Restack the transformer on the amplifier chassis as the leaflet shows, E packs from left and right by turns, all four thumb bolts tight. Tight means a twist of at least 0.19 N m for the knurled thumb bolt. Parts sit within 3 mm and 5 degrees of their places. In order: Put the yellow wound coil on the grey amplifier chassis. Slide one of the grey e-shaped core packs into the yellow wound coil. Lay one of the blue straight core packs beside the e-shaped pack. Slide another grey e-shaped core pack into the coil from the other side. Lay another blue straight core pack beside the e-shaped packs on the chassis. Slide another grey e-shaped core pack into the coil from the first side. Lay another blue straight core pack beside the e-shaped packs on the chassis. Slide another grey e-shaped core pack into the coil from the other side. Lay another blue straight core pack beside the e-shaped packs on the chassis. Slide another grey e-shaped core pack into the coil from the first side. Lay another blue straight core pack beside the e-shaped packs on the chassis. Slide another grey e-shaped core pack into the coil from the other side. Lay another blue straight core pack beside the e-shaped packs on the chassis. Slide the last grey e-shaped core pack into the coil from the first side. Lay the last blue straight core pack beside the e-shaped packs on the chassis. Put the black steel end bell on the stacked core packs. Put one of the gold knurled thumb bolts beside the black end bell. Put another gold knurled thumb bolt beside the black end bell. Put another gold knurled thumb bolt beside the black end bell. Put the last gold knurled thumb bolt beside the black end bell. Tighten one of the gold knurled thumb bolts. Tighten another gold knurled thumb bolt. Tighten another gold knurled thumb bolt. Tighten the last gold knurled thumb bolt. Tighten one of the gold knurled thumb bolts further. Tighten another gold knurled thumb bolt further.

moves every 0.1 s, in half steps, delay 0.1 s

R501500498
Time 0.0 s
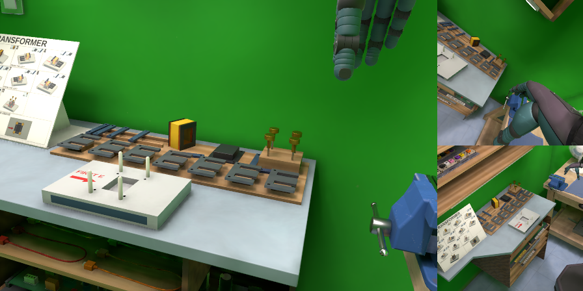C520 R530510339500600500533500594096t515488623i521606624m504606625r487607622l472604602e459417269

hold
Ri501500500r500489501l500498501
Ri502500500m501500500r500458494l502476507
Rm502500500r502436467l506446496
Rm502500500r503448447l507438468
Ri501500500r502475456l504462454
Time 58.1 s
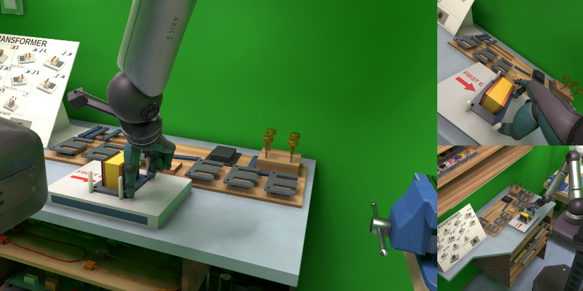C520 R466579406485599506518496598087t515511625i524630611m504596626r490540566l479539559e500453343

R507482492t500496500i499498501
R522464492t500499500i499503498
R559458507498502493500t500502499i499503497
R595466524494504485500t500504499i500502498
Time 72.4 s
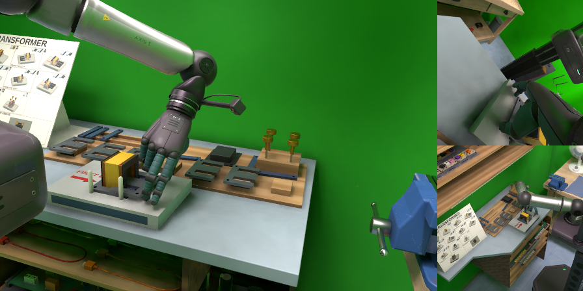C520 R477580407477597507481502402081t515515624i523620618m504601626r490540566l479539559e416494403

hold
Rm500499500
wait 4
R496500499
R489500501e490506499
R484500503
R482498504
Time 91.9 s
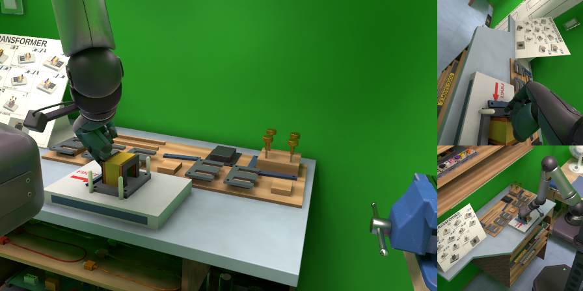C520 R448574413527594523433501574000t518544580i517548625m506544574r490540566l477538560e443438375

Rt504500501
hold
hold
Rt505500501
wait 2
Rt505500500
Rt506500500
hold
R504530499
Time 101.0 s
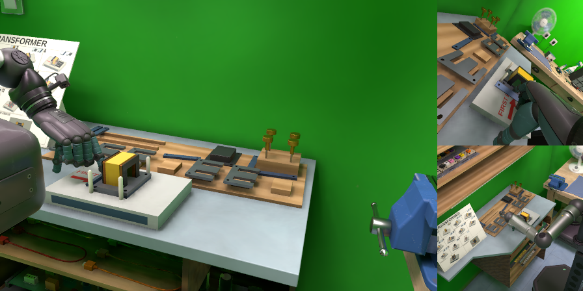C520 R434581419507600498595493469073t515488623i515609622m506544575r490540566l478539560e353512355

Ri501492503
hold
Ri500491503
Ri500491503
R496504499i500491503
Ri500491503
R494502500i500490503e499506497
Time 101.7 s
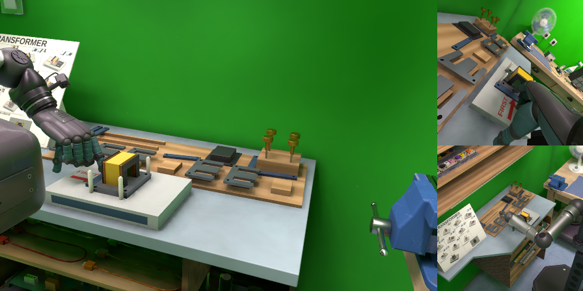C520 R434581419507600498595492469073t515488623i515608623m506544575r490540566l478539560e353512355

R496496499
R496492499
R500486500i501491503
R501482503i501496501
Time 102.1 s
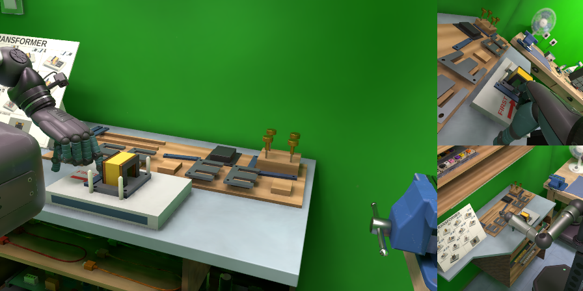C520 R433581419507600498595493469070t515488623i515602625m506544575r490540566l478539560e353513354

R501480509i501500500
R496486511i500506498
R493494515i499510497
R492500512
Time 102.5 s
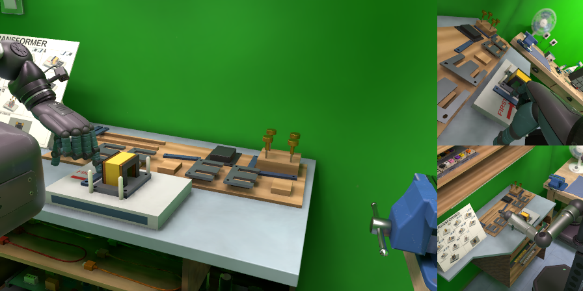C520 R432578420506600498595493469067t515488623i516596627m506544575r490540566l478539560e353511355

hold
hold
hold
hold
R491504503
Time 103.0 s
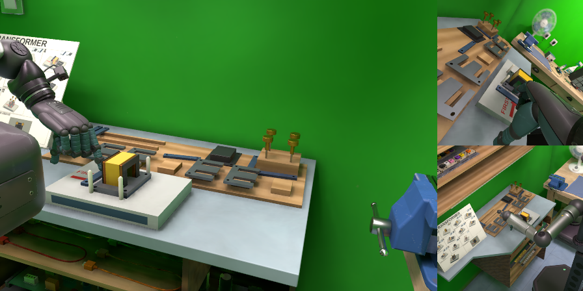C520 R431578422506600498595494469072t515488623i515605624m506544575r490540566l478539560e354511356

R481510506501498498500
R482516504
R489516501
R491510501
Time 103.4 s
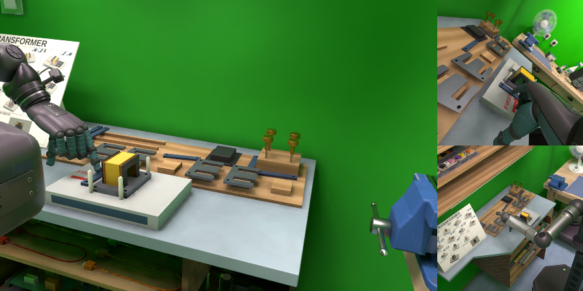C520 R428580423507600498595493470072t515488623i515605624m506544575r490540566l478539560e353512355

R484504505
R477502507e499508496
R472500508
R475500506
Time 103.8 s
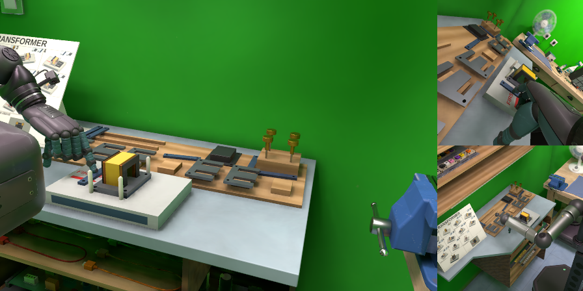C520 R426581424507600498595492470073t515488623i515607623m506544575r490540566l478539560e353513355

R475496506i501498501
R484484503
R492472499
R501474498
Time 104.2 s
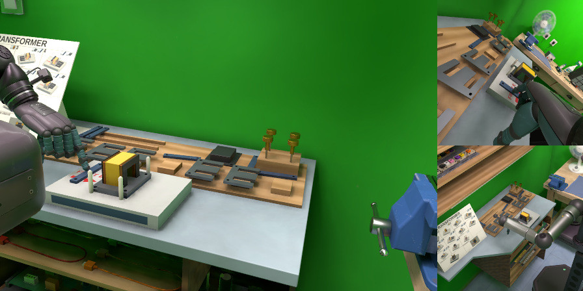C520 R421580426507600498595492470072t515488623i516605624m506544575r490540566l478539560e353513354

hold
Ri499501500
hold
hold
hold
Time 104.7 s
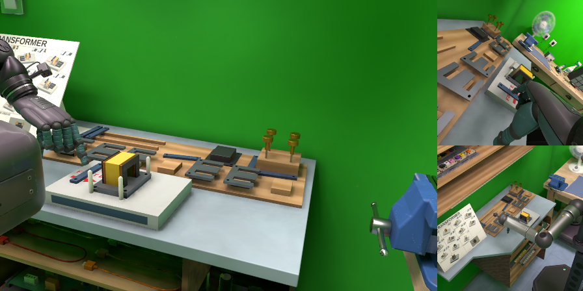C520 R421577426507600498595493470071t515488623i515604624m506544575r490540566l478539560e353511354

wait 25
R519498487
R537500477499500502500e500504500
R553500467
R560502465
R553508467
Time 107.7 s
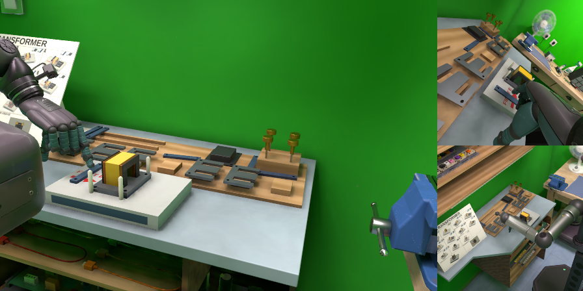C520 R427577423506600498595493470071t515488623i515604624m506544575r490540566l478539560e353511354

R541516474
R522518484
R509516492
R503510497
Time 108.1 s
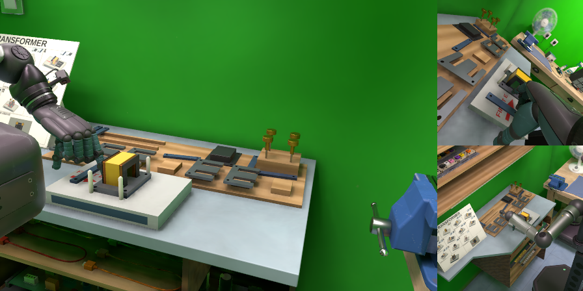C520 R434580418506600498595494470071t515488623i515604624m506544575r490540566l478539560e353511355

hold
hold
Ri501502499
hold
hold
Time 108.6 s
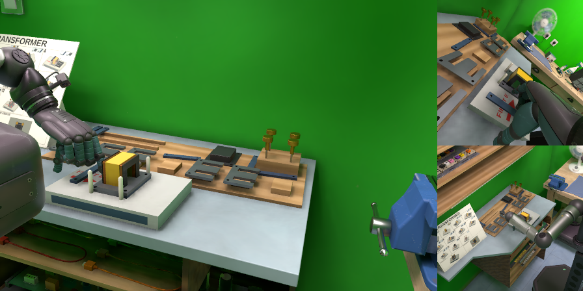C520 R434581418507600498595493470071t515488623i515604624m506544575r490540566l478539560e353512355

Ri501503499
hold
R501504498i500504499
hold
R498504499
Ri501502499
R498502499
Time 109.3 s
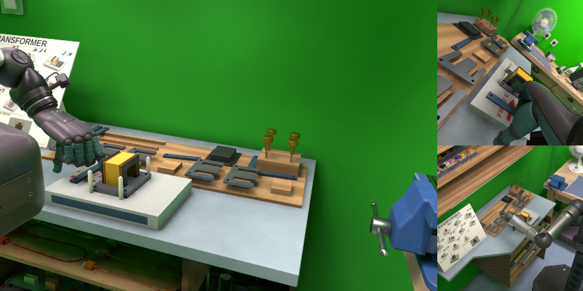C520 R434581418507600498595493470073t515488623i515607623m506544575r490540566l478539560e353512355

R498502499i501500500
R498504499
R498504499i500499501
R498502499i500498501
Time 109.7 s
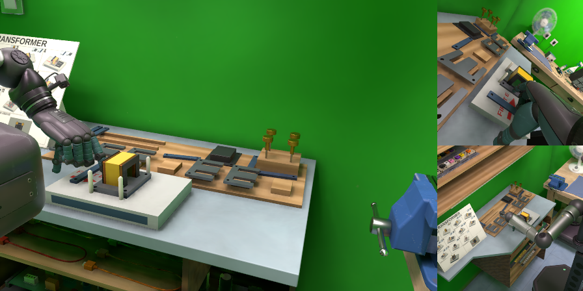C520 R434581418507600498595493470074t515488623i515609622m506544575r490540566l478539560e353512355

R498502499i500496502
R498504499
R496504499i501495502
Ri501495502
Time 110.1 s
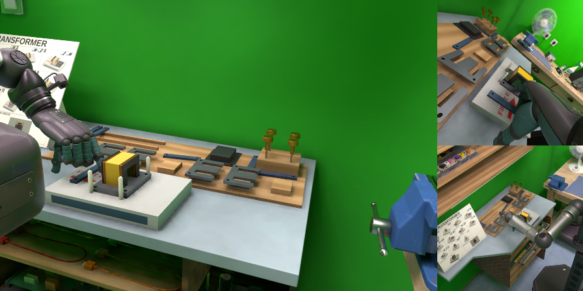C520 R433581418507600498595492470074t515488623i515609622m506544575r490540566l478539560e353512354

R496504501i501494502
R496504501
Ri500493503
hold
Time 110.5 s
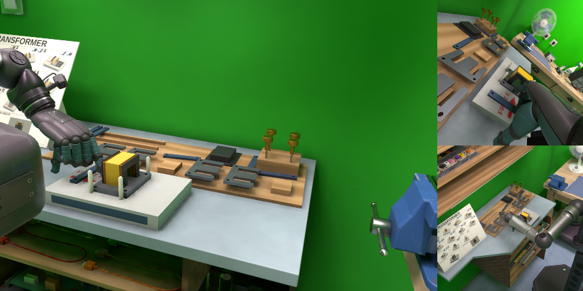C520 R433581418508600498595492470073t515488623i515608623m506544575r490540566l478539560e353512354

Ri500493502
hold
Ri501491503
Ri501490503
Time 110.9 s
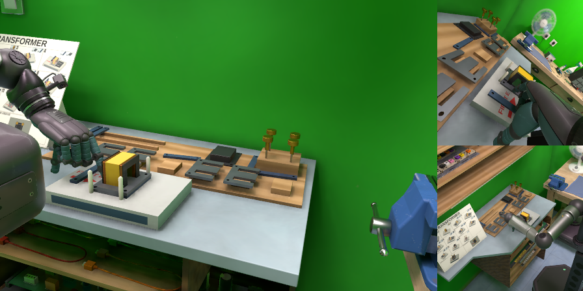C520 R433581419508600498595492470073t515488623i515609622m506544575r490540566l478539560e353512354

Ri501490504
Ri500489504
hold
Ri500488504
R496506499
R494506500i501489503
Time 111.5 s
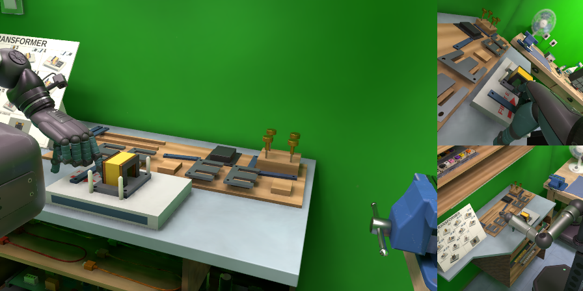C520 R433581418508600498595492470072t515488623i515606623m506544575r490540566l478539560e353512354

hold
R494506500
R496506501
R496506501
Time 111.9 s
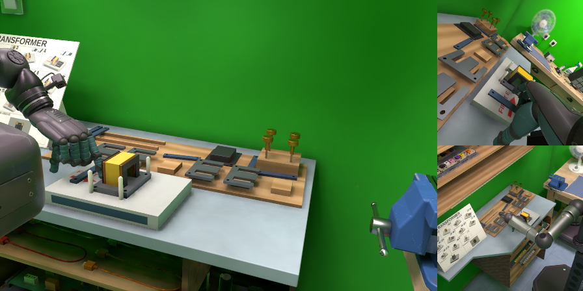C520 R432581419508600498595491470072t515488623i515605624m506544575r490540566l478539560e353512354

hold
R496506501
hold
Ri501490503
Ri501489503
Ri501488503
Ri501487503
R498506499501500504500i501486503
hold
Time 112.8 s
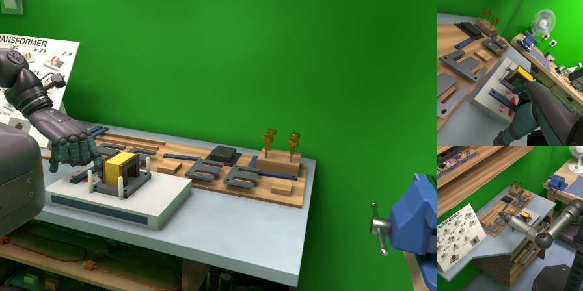C520 R432581419508600498595491469071t515488623i515604624m506544575r490540566l478539560e353512354

hold
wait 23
R496502499501500509500t500512501i500483503
R496498499503502511500t500516501i500481497
R498496499504502514500t500515499i500484496
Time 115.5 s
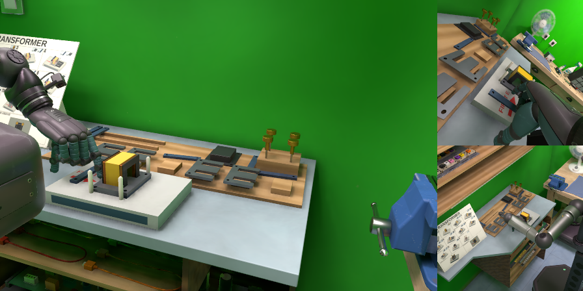C520 R431581419507600498595493469060t515494624i515594626m506544575r490540566l478539560e353512354

R501490498504502514500t500511493i500489486
R503486497504502512500t501512486i501491485
R503488499t501510485i501491489
R501492498503500505500t501511489i501491495
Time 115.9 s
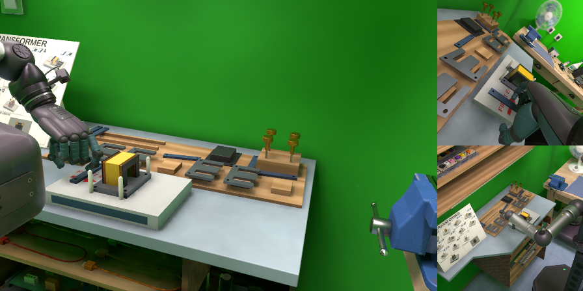C520 R431580419500600500595500468034t516512615i516578610m506544575r490540566l478539560e353508356

R501496498t501511494i501492499
hold
R503500497t500503499
R505500497
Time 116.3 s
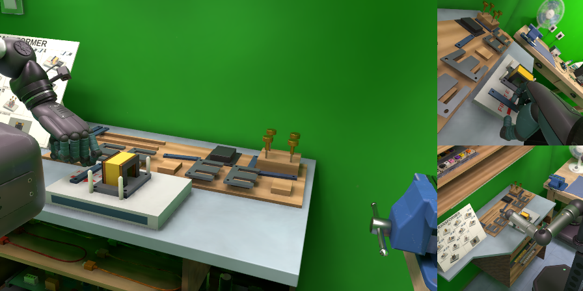C520 R431579419498600500595502468018t517524606i517569608m506544574r490540566l478539560e353506356

R507500498t500499500
R506500500t500499500i500499500
R506500500t500502499i501496498m500500499r500500499l501500499
R508500501t500503500i500499500m501500500r499500500l501500500
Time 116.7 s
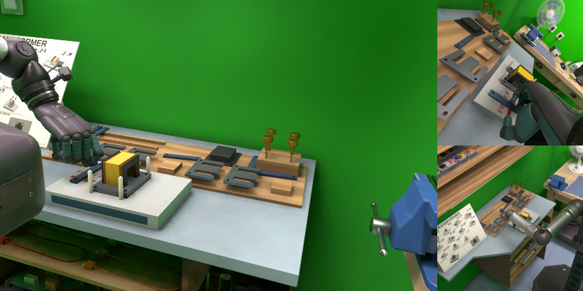C520 R432579419498600500595502468018t517523606i517568608m506544574r490540566l478539560e353506357

R509500499t500503499i500497499m500500499r500500499l500500499
R511500499t500501501i499502501m500500501r500500501l500499500
R511500499
R511500499
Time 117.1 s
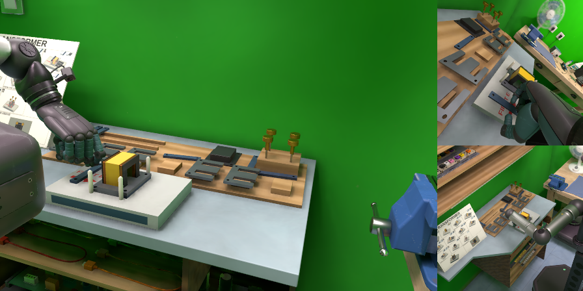C520 R433579420498600500595502468014t517526606i517567607m506544574r490540566l479539559e354506358

R511500499
R511500499l500501500
R511500499
R509498499
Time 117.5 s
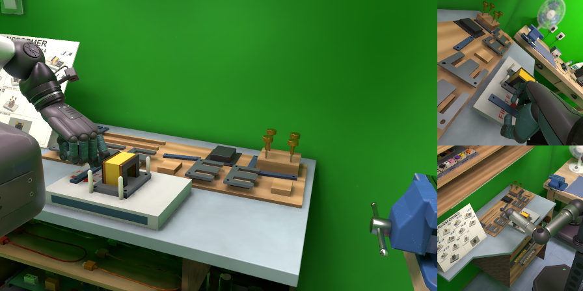C520 R435580420498600500595502468015t517526607i517568608m506544575r490540567l478539560e355506359

R507498498
R505498497
R504500499
hold
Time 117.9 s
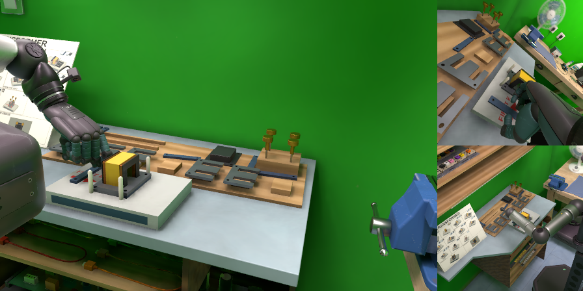C520 R436580420498600500595502468015t517526607i517568608m506544575r490540567l478539560e355506360

hold
hold
R503510497499502497500
R505520497
R507526498e501528498
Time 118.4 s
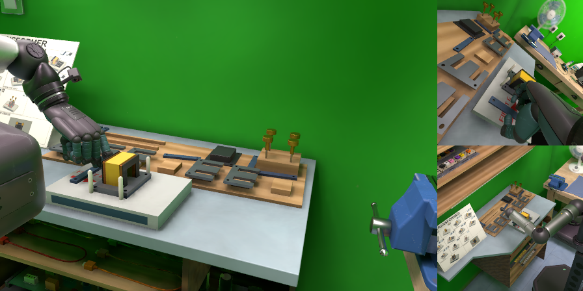C520 R436580420498600500595501468015t517526607i517568608m506544575r490540567l478539560e355506360

R504522499501500498500e501522498
hold
R501506498
hold
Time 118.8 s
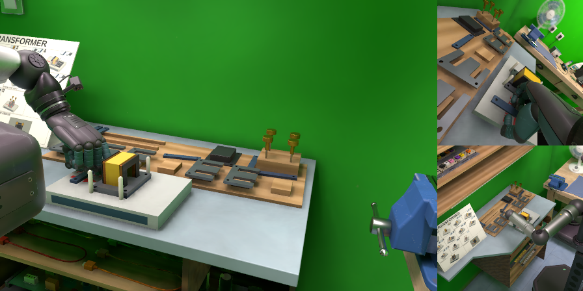C520 R437584420500600500595500467015t517526607i517568608m506544575r490540567l478539560e356510360

hold
hold
Rt501505500i501495500
hold
Ri501495500
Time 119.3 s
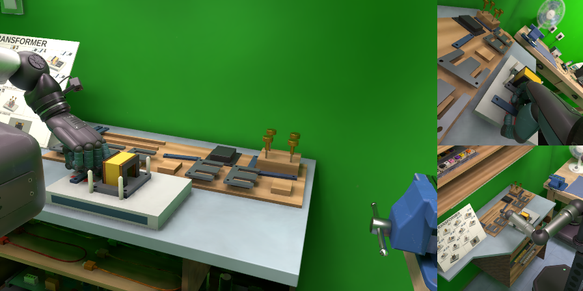C520 R437585420500600500595500467014t517526607i517568608m506544575r490540567l478539560e356510360

Ri500495500
Rt500501500i500495500
Rt500502500i501495500
Rt500503500i501495500
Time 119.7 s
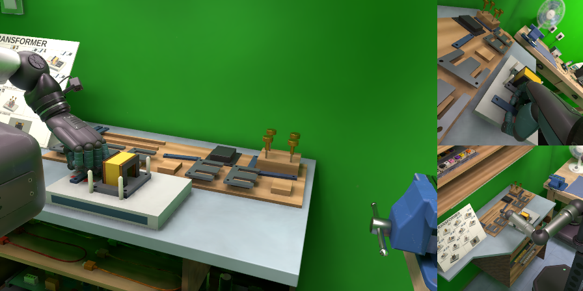C520 R437585420500600500595500467007t518531607i518561608m506544575r490540567l478539560e356510360

Rt500501499i500499499
Rt500501498i500498498m500500499r500500499
R501502498t500504497i500496497m500500497r500500497l501500498
Rt501506497i501494497
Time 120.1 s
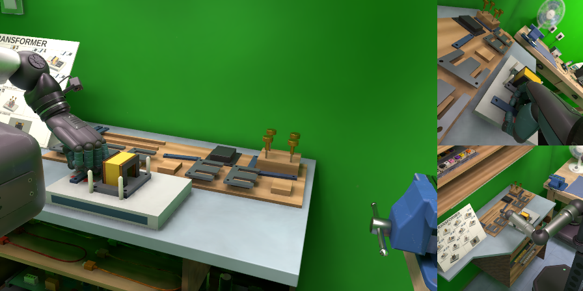C520 R437585420500600500595500467005t518531607i518559608m506544575r490540566l478539560e356510360

Rt501505498m500500497r500500497l501500497
R501502496m500500497r500500497
Rt500504498m500500497r500500497l501500498
Rm500500497r500500497l500500498
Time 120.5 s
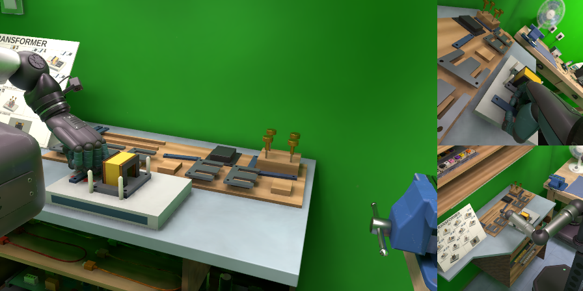C520 R437585420500600500595500468004t518533606i518559608m506544571r490540563l479539557e356510360

hold
Rm500500497r500500497l500500498
hold
R501500498m500500497r500501497l500501498
R503484499
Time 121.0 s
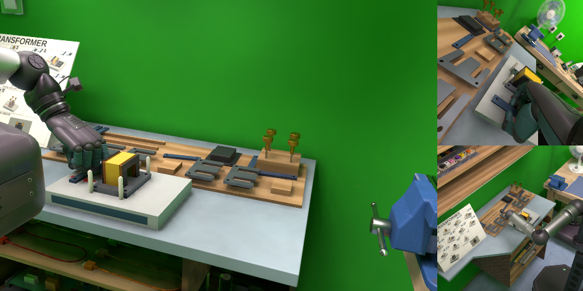C520 R437585420500600500595500468004t518533606i518559608m506544566r490540559l479540553e356510360

R504462499m500501497l500501498
R517432506
R531416515r500501499l500501499e510462520
R555418531500498500500
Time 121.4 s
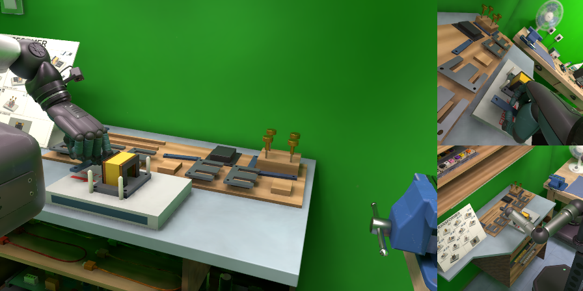C520 R438577421500600500595500467005t518532607i518559608m506545563r490541557l478541551e356507361

R574434544
R590458553500496500500r499502499
R599478558e566498581
R600494559
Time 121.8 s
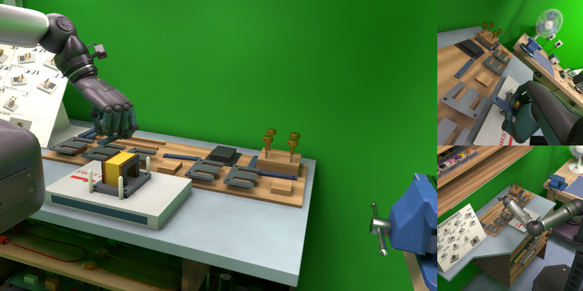C520 R451566430500600499595500469005t518532607i518559608m506545563r490543556l478541551e362501371

R600506559502498501500
R595524557502496501500
R588544553
R569570540e565546545
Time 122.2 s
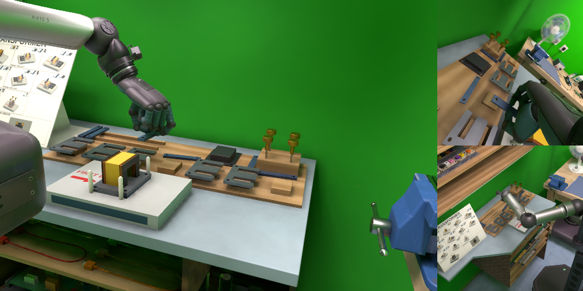C520 R469569441499600499596500470005t518532607i518559608m506545563r490543556l478542551e376502385

R548584527501498498500e549558529
R525580513e531556515
R513562504
R505540497
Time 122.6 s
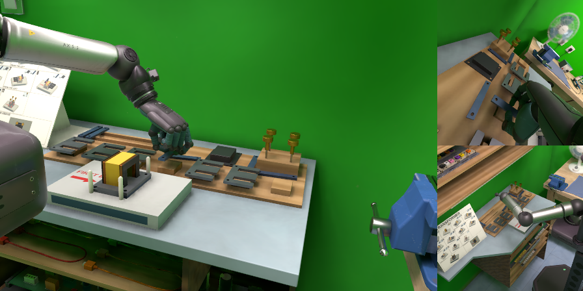C520 R477583446500600499596500472005t518532607i518559608m506545563r490543556l478542551e386511391

R503522499
hold
R501502498
hold
hold
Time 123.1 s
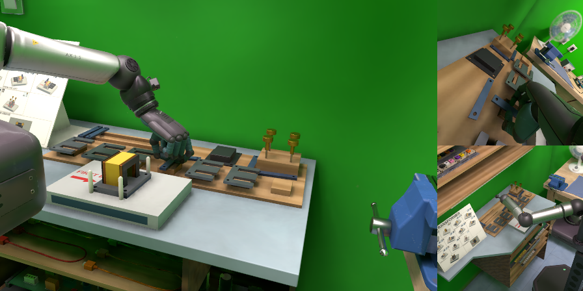C520 R477587446500600500596500472005t518533606i518560608m506545563r490543556l478542551e388514392

Rt500502499i501497498
Rt500500501i500499500
Rt500497500i500502500
Rt500495500i499504500
Rt500493500i499509500m500499503r500499502l500499501
Rt499495501i499510500m500500506r501497503l500500503
Rt499498500i499509500m500500506r500499505l500499503
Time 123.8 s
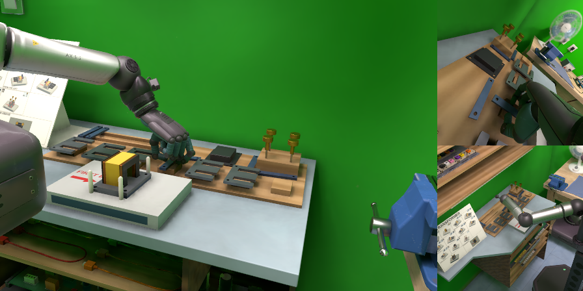C520 R477587446500600500596500472013t518527606i518565607m506544564r490542557l478541552e388514392

Rm500500506r500499503l501498506
Rm500499505r500501505
Rt500502499i500499500m500499504r500499506l501499504
Rt500505499i500495499m500500501r500499503l501500501
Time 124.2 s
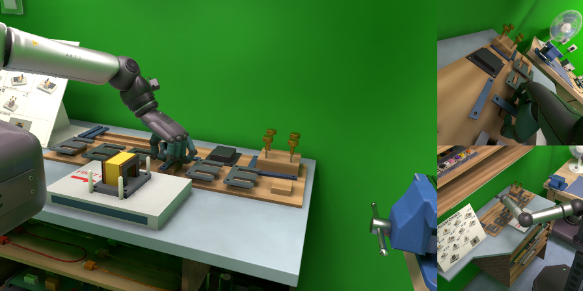C520 R477587446500600499596500472017t517526606i517571607m506544572r490541562l478539558e387514392

Rt500508498i501491498m500500497r500500498l501501498
Rt501509497i502491497r500500497
Rt500496501i500501501m500500502r500500502l500500502
R501490496502496501500m500499503r500500502l500500502
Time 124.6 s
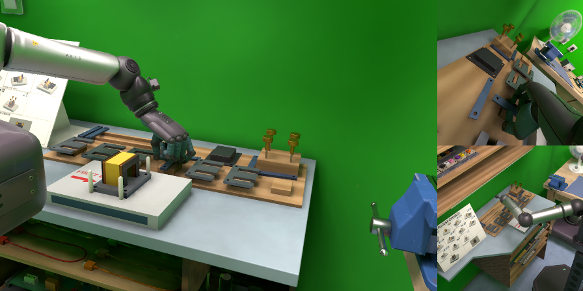C520 R477587446500600499596500472004t518534604i518563605m506543570r490541562l479540556e387514392

R499476496502486501500t499492503i498505503m500500504r500500502
R499468497500466500500t499496501i499502501r500500501l500500501
R496470499500442500500t500499500e469452485
R495478496500424500500e471434486
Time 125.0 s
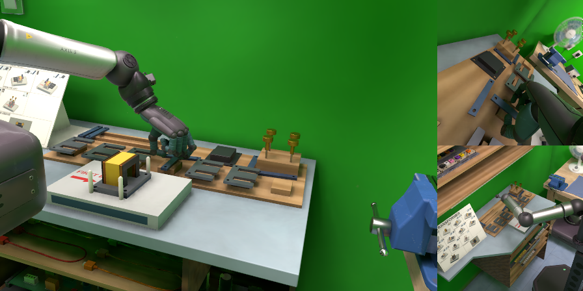C520 R477583446500600500599500484015t517526607i517568608m506543574r490540565l479539559e385511391

R495480496502416501500e484410490
R496482494502418501500e514386503
R497486495501436498500e531390508
R499492496501454498500e540398507
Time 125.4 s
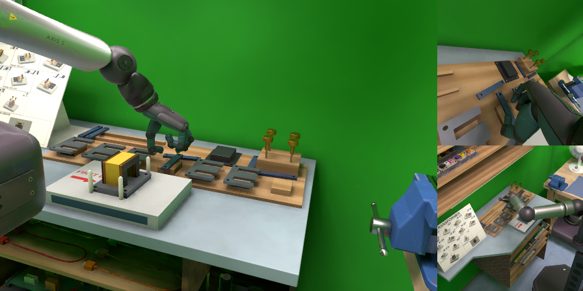C520 R476580446499600500594501533015t517526606i517568608m506543574r490540566l479539559e383495389

R499494497501466498500e552408509
R499494497500470500500
R501492496500472500500e585396505
R503500492500472500500e628380503
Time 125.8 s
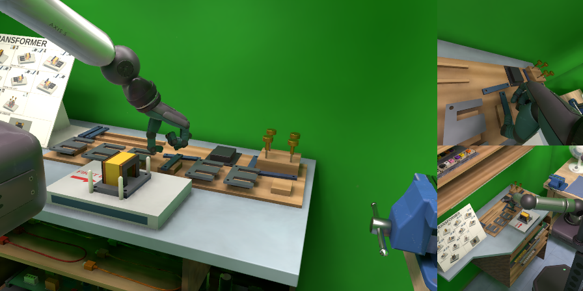C520 R475579446500600500585500553015t517526606i517568608m506543574r490540566l479539559e391478391

R501498492498472499500e680366493
R500494494498472499500e714376477
R497486501500470500500
R496484505504468501500
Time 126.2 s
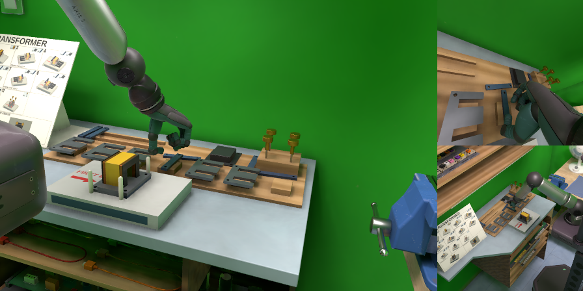C520 R476579444500600499575501566015t517526606i517568608m506543574r490540566l479539559e420455390

R495488503502468501500
R496490501502470501500
R496494499502470501500
R497494497502466501500
